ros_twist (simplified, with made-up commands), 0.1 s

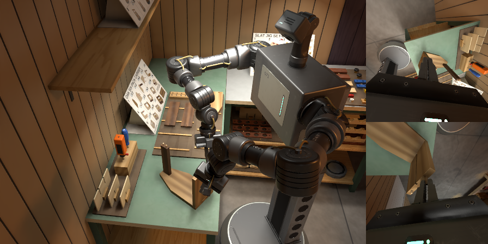R 405 31 241, 5 37 -93, -99 13 0, 6. L 499 223 307, 20 -23 -95, 63 -72 31, 0. Base. Camera 745 919 1264, -19 -74 -65, -96 27 -3

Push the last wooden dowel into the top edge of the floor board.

right_twist: {linear: {x: 0.004, y: -0.002, z: -0.010}, angular: {x: 0.00, y: 0.00, z: 0.00}}
right_gripper: {position: 0.000}
left_twist: {linear: {x: 0.000, y: 0.000, z: 0.000}, angular: {x: 0.00, y: 0.00, z: 0.00}}
left_gripper: {position: 0.005}
cmd_vel: {linear: {x: 0.000, y: 0.000}, angular: {z: 0.00}}
